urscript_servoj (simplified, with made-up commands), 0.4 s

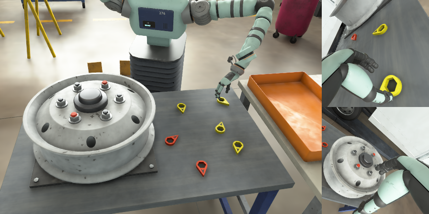R joints 148 66 -78 100 -117 119 -153, 455 -105 469, 0 0 -100, 100 0 0, 81, tips 13 -10 103, 18 89 104, 3 90 105. L joints 67 108 -81 115 129 -27 -32, 451 387 48, 0 -1 -100, -77 64 -1, 54, tips 13 -6 105, 18 -73 105, 4 -73 105. Torso joints 151. Base. Camera 1506 242 783, -77 -11 -63, -17 98 4
right: servoj([2.5911, 1.1434, -1.3668, 1.7398, -2.0448, 2.0778, -2.6690])
right: rq_move(0)
right: set_thumb([0.013, -0.010, 0.103])
right: set_index([0.018, 0.089, 0.104])
right: set_middle([0.003, 0.090, 0.105])
left: servoj([1.1722, 1.8923, -1.4126, 2.0138, 2.2491, -0.4735, -0.5573])
left: rq_move(83)
left: set_thumb([0.013, -0.006, 0.105])
left: set_index([0.018, -0.073, 0.105])
left: set_middle([0.004, -0.073, 0.105])
set_torso([0.151])
set_base([0.000, 0.000, 0.0000])

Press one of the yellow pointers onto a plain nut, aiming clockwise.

left: servoj([1.1653, 1.8917, -1.4200, 2.0260, 2.1706, -0.4365, -0.4734])
left: rq_move(79)
left: set_thumb([0.013, -0.005, 0.105])
left: set_index([0.018, -0.074, 0.105])
set_base([0.000, 0.000, -0.0002])
